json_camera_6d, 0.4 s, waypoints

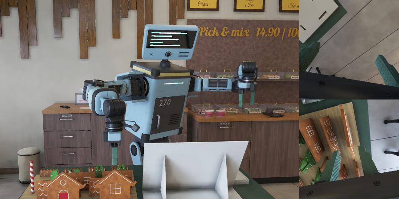R -136 239 1103, 0 99 13, 13 13 -98, 36. L 553 24 1593, 0 99 12, 75 -8 65, 110. Base. Camera 1367, 0 -99 -12
{"right": {"position": [-0.136, 0.239, 1.103], "rotation": [0.992, -0.013, 0.126, 0.127, 0.128, -0.984], "gripper": 0.036}, "left": {"position": [0.553, 0.024, 1.593], "rotation": [-0.656, -0.095, 0.748, 0.755, -0.078, 0.652], "gripper": 0.110}, "base": [0.000, 0.000, 0.000]}

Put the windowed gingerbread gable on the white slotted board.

{"right": {"position": [-0.137, 0.329, 1.115], "rotation": [0.992, -0.010, 0.126, 0.126, 0.119, -0.985], "gripper": 0.036}, "left": {"position": [0.553, 0.024, 1.593], "rotation": [-0.656, -0.096, 0.748, 0.754, -0.078, 0.652], "gripper": 0.110}, "base": [0.000, 0.000, 0.000]}
